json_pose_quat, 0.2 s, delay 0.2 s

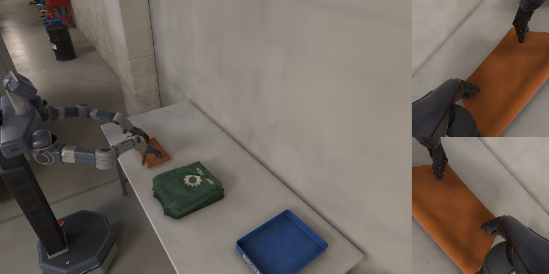R 606 -154 42, -6 -2 -100, 96 26 -7, 96, tips 15 -12 123, 21 105 124, 4 106 126, -13 106 121, -28 104 102. L 605 58 41, -6 2 -100, -96 25 6, 96, tips 15 12 123, 21 -106 124, 4 -106 125, -13 -107 122, -28 -104 102. Base. Camera 215 -1534 1231, 41 70 -59, 86 -51 -1
{"right": {"position": [0.606, -0.154, 0.042], "rotation": [0.020, -0.608, -0.793, 0.026], "gripper": 0.096, "thumb": [0.015, -0.012, 0.123], "index": [0.021, 0.105, 0.124], "middle": [0.004, 0.106, 0.126], "ring": [-0.013, 0.106, 0.121], "little": [-0.028, 0.104, 0.102]}, "left": {"position": [0.605, 0.058, 0.041], "rotation": [0.019, 0.610, -0.792, -0.025], "gripper": 0.096, "thumb": [0.015, 0.012, 0.123], "index": [0.021, -0.106, 0.124], "middle": [0.004, -0.106, 0.125], "ring": [-0.013, -0.107, 0.122], "little": [-0.028, -0.104, 0.102]}, "base": [0.000, 0.000, 0.000]}

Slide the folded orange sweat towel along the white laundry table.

{"right": {"position": [0.605, -0.153, 0.033], "rotation": [0.042, -0.607, -0.791, 0.058], "gripper": 0.095, "thumb": [0.015, -0.011, 0.123], "index": [0.021, 0.106, 0.124], "middle": [0.004, 0.107, 0.125], "little": [-0.028, 0.105, 0.102]}, "left": {"position": [0.603, 0.057, 0.032], "rotation": [0.042, 0.609, -0.791, -0.053], "little": [-0.028, -0.105, 0.103]}}
